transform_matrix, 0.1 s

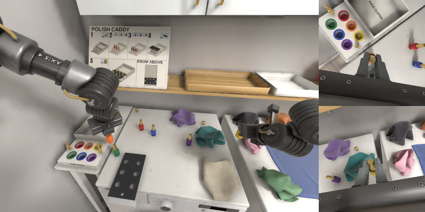R 586 -305 180, 82 0 -57, 0 -100 0, 15. L 523 269 158, 33 28 -90, 64 -77 0, 15. Base. Head 6 34. Camera 138 8 573, 82 8 -57, 10 -100 0
right matrix: 0.566 0.000 0.825 0.586 -0.001 -1.000 0.001 -0.305 0.825 -0.001 -0.566 0.180; gripper: 0.015
left matrix: 0.696 0.637 0.332 0.523 0.574 -0.771 0.277 0.269 0.433 -0.002 -0.902 0.158; gripper: 0.015
base: 0.000 0.000 0.000
head: 0.099 0.600

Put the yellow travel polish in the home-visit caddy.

right matrix: 0.565 0.002 0.825 0.588 0.000 -1.000 0.002 -0.300 0.825 -0.001 -0.565 0.180; gripper: 0.011
left matrix: 0.701 0.630 0.335 0.526 0.567 -0.776 0.274 0.264 0.433 -0.002 -0.902 0.159; gripper: 0.013
base: 0.000 0.000 0.014
